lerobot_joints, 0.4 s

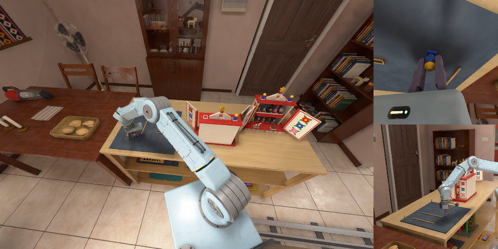R joints -20 68 24 64 -45 63 27, 622 345 63, -1 0 -100, -5 100 0, 19. Torso joints 585. Base. Head -19 49. Camera 14 159 770, 62 -21 -76, -32 -95 0
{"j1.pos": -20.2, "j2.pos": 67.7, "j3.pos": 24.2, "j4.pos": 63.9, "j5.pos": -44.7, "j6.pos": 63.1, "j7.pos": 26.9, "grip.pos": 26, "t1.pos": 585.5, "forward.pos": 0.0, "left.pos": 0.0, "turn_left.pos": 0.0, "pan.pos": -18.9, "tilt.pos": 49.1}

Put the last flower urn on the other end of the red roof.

{"j1.pos": -18.5, "j2.pos": 65.0, "j3.pos": 23.6, "j4.pos": 64.6, "j5.pos": -43.4, "j6.pos": 64.8, "j7.pos": 28.4, "grip.pos": 0, "t1.pos": 585.6, "forward.pos": 0.0, "left.pos": -0.1, "turn_left.pos": 0.0, "pan.pos": -18.9, "tilt.pos": 49.1}
